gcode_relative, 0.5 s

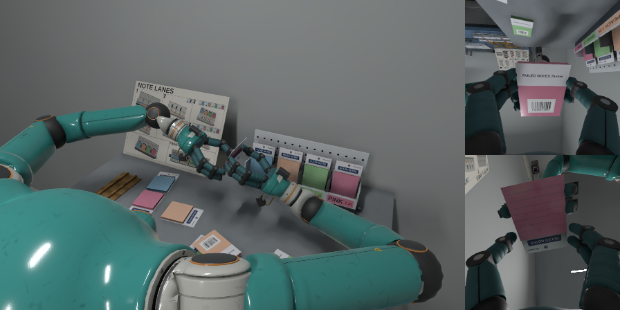R 459 -85 249, 1 89 45, -99 -5 12, 83, tips 0 -51 146, 12 49 147, -12 49 147. L 458 -49 216, -1 -90 -43, 100 -1 0, 73, tips 0 47 145, 12 -43 147, -12 -43 147. Base. Camera -161 -363 690, 76 36 -54, 43 -90 -1

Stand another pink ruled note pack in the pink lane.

T1 G91 G1 X0.2 Y3.4 Z2.1 A0.0 B0.0 C0.0 S83.9
T2 G91 G1 X0.0 Y0.0 Z0.0 A0.0 B0.0 C0.0 S58.2
